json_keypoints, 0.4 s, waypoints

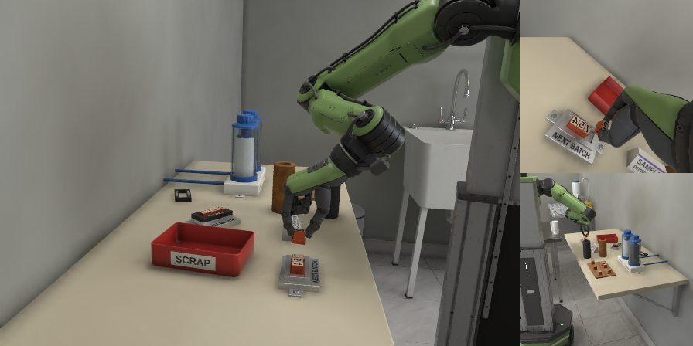R 232 -398 80, -5 -11 -99, 28 -96 9, 5, tips 15 33 124, 15 62 125, 7 44 63, -10 42 56. Base. Camera 976 -188 376, -90 -36 -24, -37 93 4
{"arm": {"points": [238.4, -385.2, 199.2, 228.3, -386.3, 79.0, 235.5, -410.7, 81.3], "thumb": [15.2, 32.5, 123.9], "index": [15.3, 62.0, 125.2], "middle": [6.8, 43.9, 63.1], "ring": [-10.3, 42.4, 55.8]}, "base": [0.0, 0.0, 0.000]}

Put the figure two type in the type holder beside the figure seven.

{"arm": {"points": [236.2, -387.7, 185.6, 225.7, -388.9, 65.7, 231.0, -408.2, 67.1], "thumb": [16.4, 47.9, 119.1], "index": [17.6, 46.9, 120.2], "middle": [6.8, 44.0, 63.0], "ring": [-10.2, 42.1, 56.5]}}
